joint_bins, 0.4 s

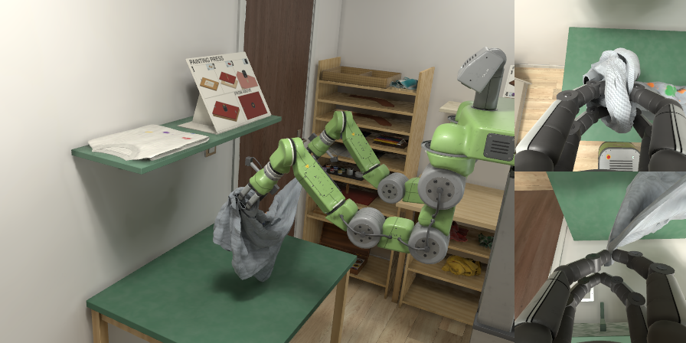R joints 6 14 55 70 138 127 41, 671 -240 1231, 60 0 -80, 0 100 0, 0, tips 18 7 143, 18 22 144, -18 4 147, -18 -5 147. L joints 5 2 75 57 44 -120 127, 656 233 1231, 60 0 -80, 0 -100 0, 3, tips 18 31 146, 18 11 139, -18 10 141, -18 28 145. Torso joints 834. Base. Camera -74 1514 1854, 45 -83 -33, -87 -49 5

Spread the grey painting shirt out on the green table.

142 129 147 139 129 142 114 0 128 128 128 128 128 128 128 128 128 128 128 128 138 133 144 133 141 123 127 0 128 128 128 128 128 128 128 128 128 128 128 128 128 128 128 128
